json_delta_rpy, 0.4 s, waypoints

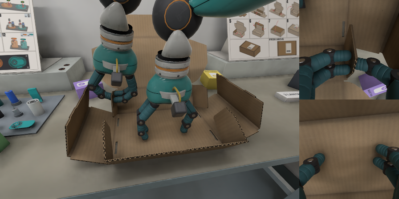R 419 -38 19, 0 1 -100, -12 99 1, 81, tips 0 -49 146, 12 50 147, -12 47 147. L 485 95 65, 17 21 -96, -18 97 18, 0, tips 0 12 130, 12 -5 131, -12 -5 129. Base. Head 0 33. Camera 195 0 253, 84 0 -55, 0 -100 0

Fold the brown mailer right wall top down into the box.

{"right": {"position": {"x": 0.0, "y": -3.5, "z": -12.3}, "rotation": {"roll": -0.5, "pitch": 0.2, "yaw": -0.4}, "grip": 0.52, "thumb": {"thumb_x": 0.0, "thumb_y": 1.8, "thumb_z": -0.2}, "index": {"index_x": 0.0, "index_y": -5.0, "index_z": 0.0}, "middle": {"middle_x": 0.0, "middle_y": -1.6, "middle_z": 0.1}}, "left": {"position": {"x": -14.4, "y": 0.8, "z": -13.0}, "rotation": {"roll": -1.6, "pitch": -6.4, "yaw": -0.6}, "thumb": {"thumb_x": 0.0, "thumb_y": -7.8, "thumb_z": -4.7}, "index": {"index_x": 0.0, "index_y": 7.4, "index_z": -4.7}, "middle": {"middle_x": 0.0, "middle_y": 6.0, "middle_z": -1.0}}, "base": {"forward": 0.0, "left": -0.1, "turn_left": 0.0}}
